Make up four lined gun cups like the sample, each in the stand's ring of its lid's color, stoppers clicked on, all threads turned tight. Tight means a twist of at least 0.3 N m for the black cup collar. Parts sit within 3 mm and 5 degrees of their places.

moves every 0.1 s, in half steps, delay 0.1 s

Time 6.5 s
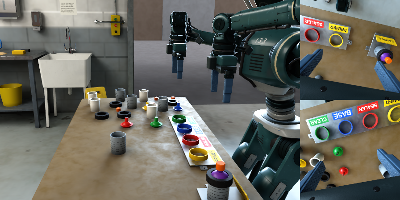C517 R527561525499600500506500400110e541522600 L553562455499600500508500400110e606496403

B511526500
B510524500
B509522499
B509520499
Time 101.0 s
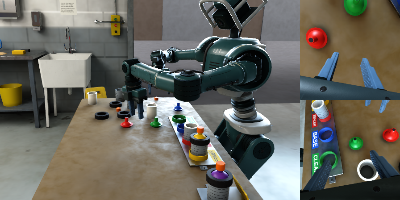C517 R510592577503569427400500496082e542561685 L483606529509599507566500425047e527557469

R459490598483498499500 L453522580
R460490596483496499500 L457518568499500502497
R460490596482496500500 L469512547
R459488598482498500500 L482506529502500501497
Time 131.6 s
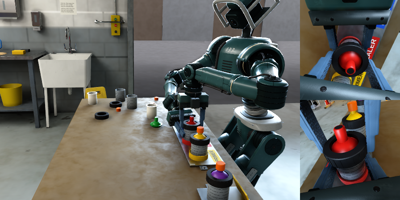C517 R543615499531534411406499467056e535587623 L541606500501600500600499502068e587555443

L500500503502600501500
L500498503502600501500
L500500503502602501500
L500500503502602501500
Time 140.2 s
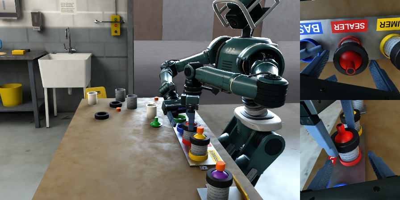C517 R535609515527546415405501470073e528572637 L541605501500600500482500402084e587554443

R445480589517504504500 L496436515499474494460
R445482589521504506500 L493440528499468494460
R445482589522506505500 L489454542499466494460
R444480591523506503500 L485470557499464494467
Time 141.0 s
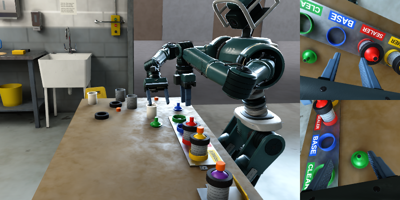C517 R511600556516572433402502480073e531551662 L536588520508600502527500404039e565550454

R443490593523506503500 L472528601504464495500
R443496593523506503500 L472528601504464495500e436510572
R444498594523506503500 L472526601504464495500
R443502595524506502500 L472528601505464497500
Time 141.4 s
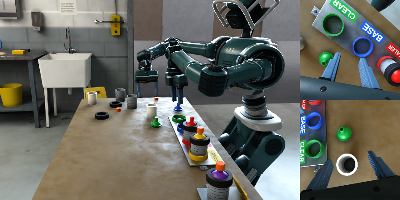C517 R496598579510585448401503486073e536543670 L529595545511599508555500416039e546553474

R441506594524506502500 L470528600505464497500
R443510593523506503500 L469528598505464497500
R444514594523508503500e502486501 L470528600505466497500
R444514594524508502500 L470528600507464498500
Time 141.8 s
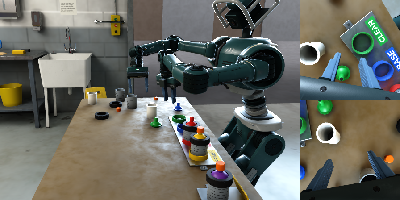C517 R483599600506593463400503491073e537541671 L522601567512598514575500434039e537557491

R444512594524506502500 L470526600507464498500
R444514594524506502500 L469528598507464498500
R443514595523506501500 L468528600507464498500
R444514594524506499500 L468526600506464499500
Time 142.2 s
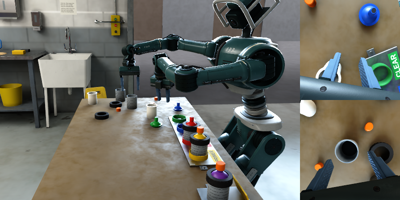C517 R472602619504598478400503496073e535540669 L517607586510598520589500454039e534559505

R448512589523506501500 L468526600507464501500
R452510582522506502500 L468528600507464501500
R460508565517506501500 L469526596507466501500
R473506543513504500500 L471524587507470501500
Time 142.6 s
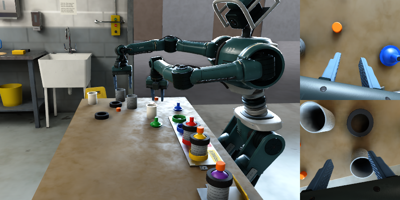C517 R460604641504600496400504502073e531543660 L509613611504596526599501483039e535563530

R487504523 L477520566504476501500
R494502508 L483512543503484503500
L490506522502490501500
L495502506
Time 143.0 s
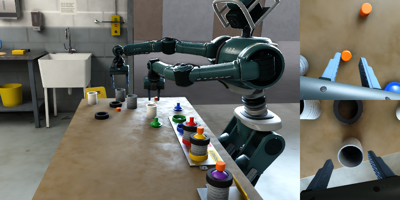C517 R457605646504600500400504504073e530544657 L505617624499596529600501498039e538563541

L497500500502500501500
hold
hold
hold
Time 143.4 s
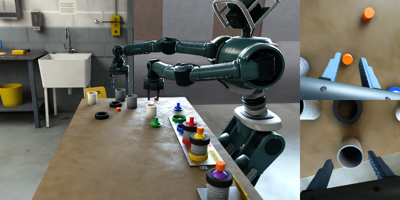C517 R457605646504600500400504504073e529544657 L504617625498595530600502500039e538563542

hold
L498500499
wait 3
L497512497500498497500
L494526495498496496500
L497532495500494497500
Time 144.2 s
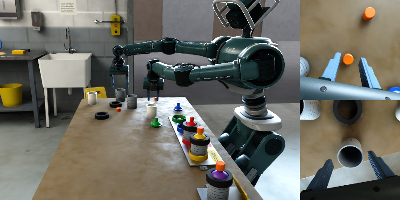C517 R457605646504600500400504504073e530544657 L504618624499595530600501500039e538564542

L498528499500494500500
L500516500500496500500
hold
hold
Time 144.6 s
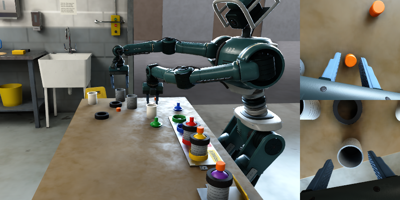C517 R457605646504600500400504504073e530544657 L503624624499596529600500504039e539566542

L498500499500500500461
hold
L500500500
hold
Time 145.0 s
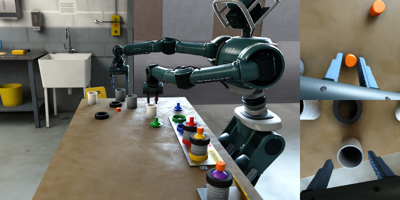C517 R457605646504600500400504504073e530544657 L503624624499596529600500504028e539566542

hold
hold
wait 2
L500488500
L501476496
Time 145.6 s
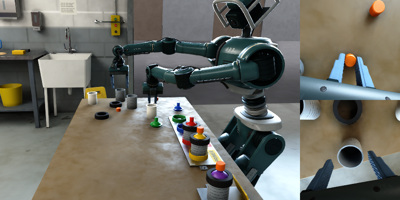C517 R457605646504600500400504504073e529544657 L503623624499596529600500504023e539566542

L505464478
L511456458
L519454433
L524454414
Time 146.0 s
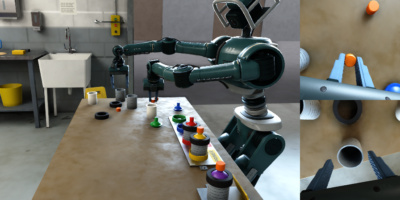C517 R457605646504600500400504504073e529544657 L504616619499596529600500504023e536563535

L527456406
L529458405
L527460403
L527460403498500499500
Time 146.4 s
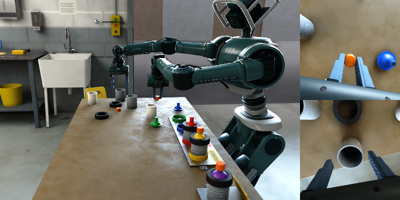C517 R457605645504600500400504504073e529544657 L510606599499595530600500504023e534560512

L527462403
L527460403
L528464402
L530468400
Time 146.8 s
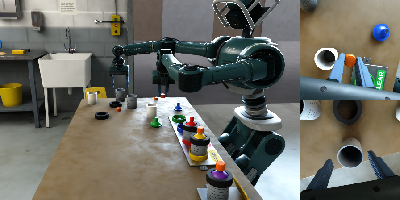C517 R457605646504600500400504504073e529544657 L517597578499596530600500504023e537557491

L530474400
L530478400
L529484397
L531490396497502500500
